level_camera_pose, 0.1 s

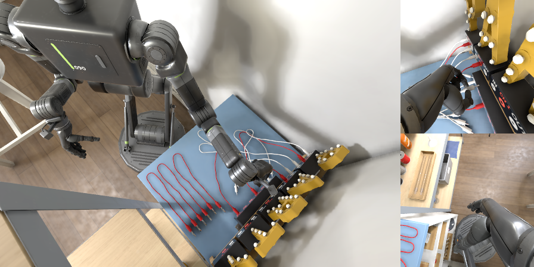R -443 819 238, 69 72 -12, -68 58 -45, 96, tips 15 -12 123, 21 106 124, 4 106 125, -13 107 122, -28 104 102. L 286 829 106, 23 91 -35, -70 -9 -71, 1, tips 18 -35 107, 19 -56 108, 6 -45 63, -10 -43 55, -22 -42 51. Base. Camera 940, 3 94 35, 100 -3 0
R389705310569572488432558455096t500500500i500500500m500500500r500500500l500500500 L571707277523591465430491429001t500500500i500500500m500500500r500500500l500500500 B500500500

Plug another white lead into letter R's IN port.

L572709271523591465430490429000t501490495i502510494r500500501
